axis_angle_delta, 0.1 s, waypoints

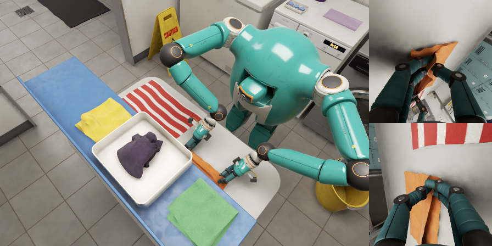R 468 -82 845, 61 -16 -78, -79 -13 -60, 0, tips 0 -5 145, 12 -3 143, -12 6 148. L 474 129 845, 62 -30 -72, 78 24 58, 0, tips 0 3 144, 12 -4 147, -12 -1 147. Base. Camera 845 239 1809, -41 -37 -83, -70 72 2

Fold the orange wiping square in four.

right position: -0.1 -0.1 0.3; rotation: 0.01 0.98 -0.20 0.4; gripper: 0.3; thumb: 0.0 -1.1 0.0; index: 0.0 1.8 0.3; middle: 0.0 0.9 -0.2
left position: -0.2 0.1 0.3; gripper: 0.2; thumb: 0.0 1.3 0.1; index: 0.0 -1.1 0.0; middle: 0.0 -1.4 -0.1
base: 0.0 0.0 0.0
